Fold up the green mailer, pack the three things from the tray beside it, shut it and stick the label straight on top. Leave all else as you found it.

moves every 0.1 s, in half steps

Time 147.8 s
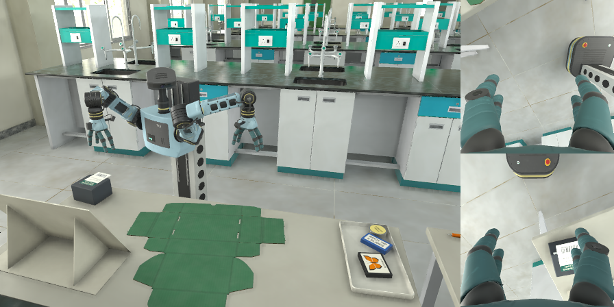C524 R348653626500600500578500438112t519434631i519566631m481566631r481434631e334613700 L518649616500600500422500563112t519566631i519434631m481434631r481566631e445616618

R500498503 L500498503
R500496503 L500496503
R500488503e502492499 L500488503e500490500
R500478503e502478499 L500476503e499478498
R500464503e499464498 L500464503e499464498
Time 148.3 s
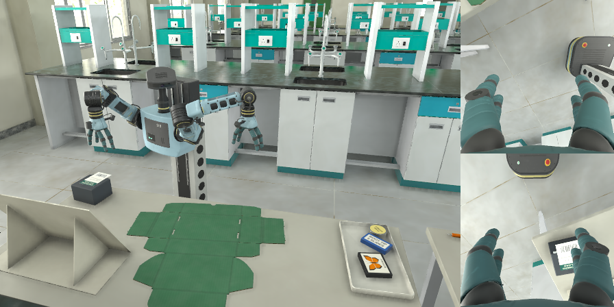C524 R348651626500600500578500437112t519434631i519566631m481566631r481434631e334612700 L518648616500600500422500563112t519566631i519434631m481434631r481566631e445614619

R500454503e500454497 L500452503e499454498
R500442503e503448497 L500442503e500446500
R500432503e506444498 L500432503e501442502
R500432503e506444498 L500432503e501442502
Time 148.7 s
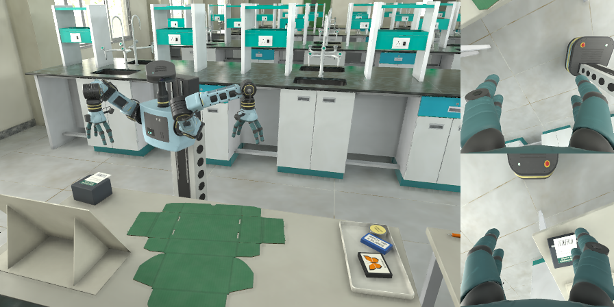C524 R348642626500600500578500437112t519434631i519566631m481566631r481434631e334603700 L518639616500600500422500563112t519566631i519434631m481434631r481566631e445606619

R501438504e503446497 L500436503e501444502
R498444504e502448499 L500442503e500446500
R498444504e502448499 L500444503e500448500
R498446504e502448499 L500446503e499448498
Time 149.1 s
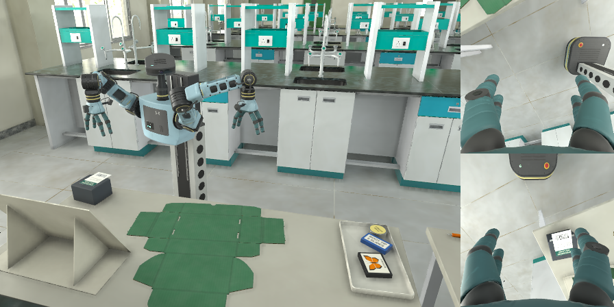C524 R347632626500600500578500437112t519434631i519566631m481566631r481434631e334594700 L518628616500600500422500563112t519566631i519434631m481434631r481566631e446596619

R500446503e502448499 L500446503e499448498
R500446503e500448497 L500446503e499448498
R500444503e502448496 L498444504e500446500
R500444503e503448497 L498442504e500446500
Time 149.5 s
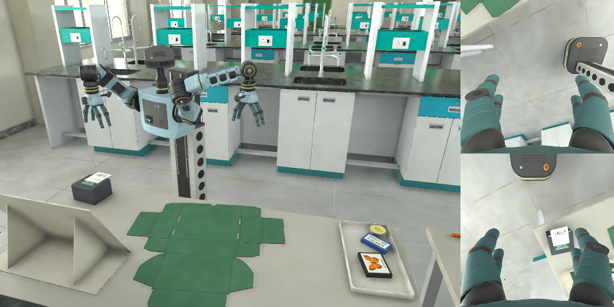C524 R347623626500600500578500437112t519434631i519566631m481566631r481434631e334585700 L518619616500600500422500563112t519566631i519434631m481434631r481566631e446587619

R500446503e502448499 L498446504e499448498
R500444503e502448499 L500444503e500448500
R500446503e502448499 L500446503e500448500
R501448504e502448499 L500446503e500448500
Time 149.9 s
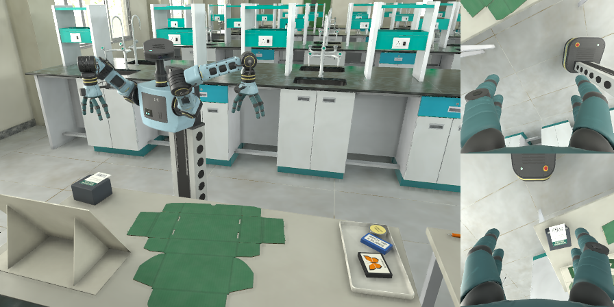C524 R347613626500600500578500437112t519434631i519566631m481566631r481434631e334575700 L518610616500600500422500563112t519566631i519434631m481434631r481566631e446578619

R501448504e502448499 L500448503e499448498
R498446504e500448497 L500446503e500448500
R498444504e500448497 L500444503e500448500
R498448504e500450497 L500446503e499448498
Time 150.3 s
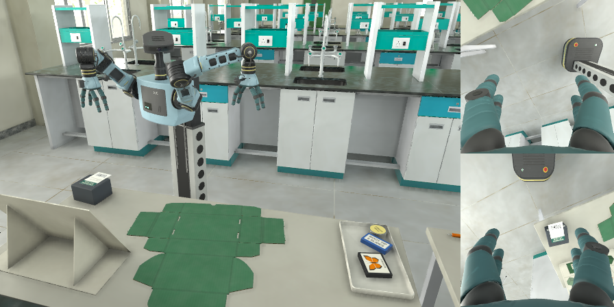C524 R347605626500600500578500438112t519434631i519566631m481566631r481434631e334566700 L518601616500600500422500563112t519566631i519434631m481434631r481566631e445569619

R500454503e499450498 L500454503e497450497
R500466503e496456498 L500466503e497458497
R500478503e497472500 L500478503
hold
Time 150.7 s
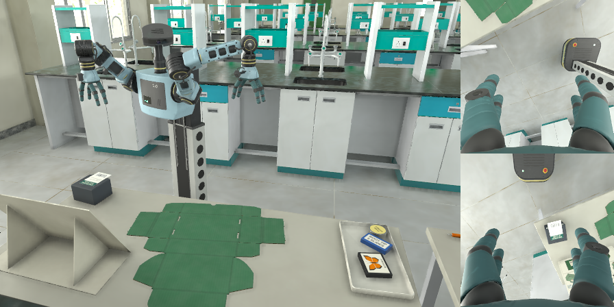C524 R348598626500600500578500438112t519434631i519566631m481566631r481434631e334558700 L518595616500600500422500563112t519566631i519434631m481434631r481566631e445561618

hold
hold
hold
B502504503
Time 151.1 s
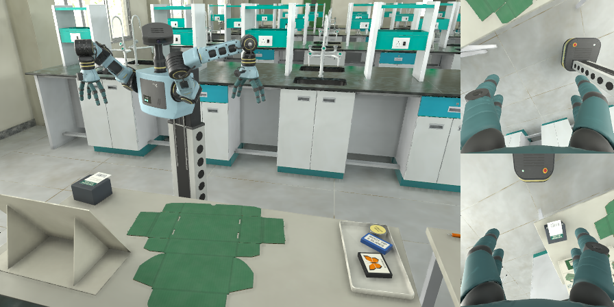C524 R348598626500600500578500438112t519434631i519566631m481566631r481434631e334558700 L518594616500600500422500563112t519566631i519434631m481434631r481566631e445561618

B505511508
B508519515
L505502496 B511527521
B514534526
